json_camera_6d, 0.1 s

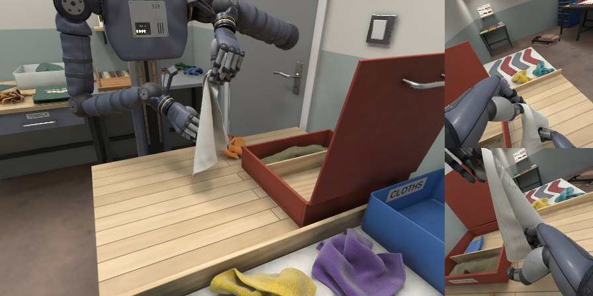R -36 -63 844, 85 38 37, 18 46 -87, 48, tips 15 15 124, 21 78 126, 4 78 126, -12 79 122, -27 81 109. L -23 -184 714, -32 92 22, -42 -34 84, 0, tips 14 -44 125, 21 -52 126, 4 -51 125, -12 -47 122, -27 -49 110. Base. Camera 1304, 1 -89 -46
{"right": {"position": [-0.036, -0.063, 0.844], "rotation": [0.498, -0.806, -0.318, 0.182, 0.456, -0.871], "gripper": 0.048, "thumb": [0.015, 0.015, 0.124], "index": [0.021, 0.078, 0.126], "middle": [0.004, 0.078, 0.126], "ring": [-0.012, 0.079, 0.122], "little": [-0.027, 0.081, 0.109]}, "left": {"position": [-0.023, -0.184, 0.714], "rotation": [-0.851, -0.174, -0.495, -0.419, -0.344, 0.840], "gripper": 0.000, "thumb": [0.014, -0.044, 0.125], "index": [0.021, -0.052, 0.126], "middle": [0.004, -0.051, 0.125], "ring": [-0.012, -0.047, 0.122], "little": [-0.027, -0.049, 0.110]}, "base": [0.000, 0.000, 0.000]}

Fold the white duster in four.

{"right": {"position": [-0.039, -0.063, 0.841], "rotation": [0.498, -0.807, -0.317, 0.184, 0.456, -0.871], "gripper": 0.037, "thumb": [0.015, 0.020, 0.124], "index": [0.021, 0.072, 0.126], "middle": [0.004, 0.072, 0.126], "ring": [-0.012, 0.074, 0.122], "little": [-0.027, 0.076, 0.109]}, "left": {"position": [-0.023, -0.184, 0.714], "rotation": [-0.852, -0.174, -0.494, -0.418, -0.345, 0.841], "gripper": 0.000, "thumb": [0.020, -0.081, 0.105], "index": [0.019, -0.029, 0.116], "middle": [0.005, -0.040, 0.119], "ring": [-0.012, -0.048, 0.122], "little": [-0.028, -0.049, 0.110]}, "base": [0.000, 0.000, 0.000]}
